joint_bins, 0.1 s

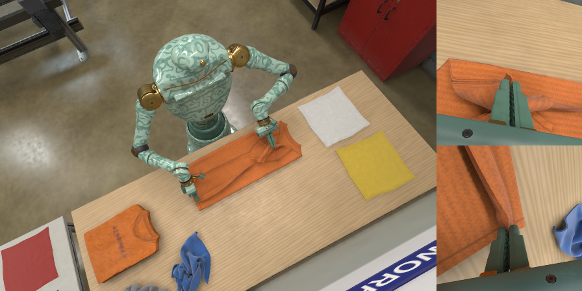R joints 29 39 -31 111 49 -91 -24, 546 -271 851, 60 -1 -80, 80 -1 60, 4. L joints 44 55 -59 134 37 -92 97, 494 222 931, 79 -1 -61, -2 -100 0, 3. Torso joints 308. Base. Camera 842 -152 2189, -36 8 -93, 45 89 -9

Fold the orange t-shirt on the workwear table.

124 129 128 130 120 135 128 2 122 130 126 130 116 131 132 0 128 128 128 128
